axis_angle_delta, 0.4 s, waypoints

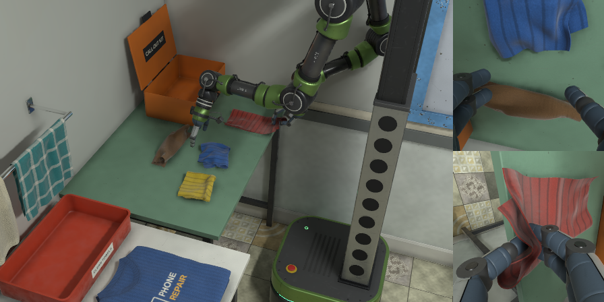R 326 -108 40, 65 0 -76, 76 0 65, 0, tips 0 -7 146, 12 5 147, -12 6 147. L 561 180 103, 21 -14 -97, -1 99 -14, 79, tips 0 49 145, 12 -48 146, -12 -47 147. Base. Camera -161 1843 1401, 27 -75 -60, -94 -35 1

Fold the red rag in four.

right position: 0.0 0.0 3.4; rotation: -0.16 -0.99 0.02 1.3; thumb: 0.0 2.4 -1.4; index: 0.0 -1.9 -1.0; middle: 0.0 -1.8 -1.0
left position: 0.0 0.0 0.0; gripper: 8.0; thumb: 0.0 0.0 0.0; index: 0.0 0.0 0.0; middle: 0.0 0.0 0.0
base: 0.0 0.0 0.0
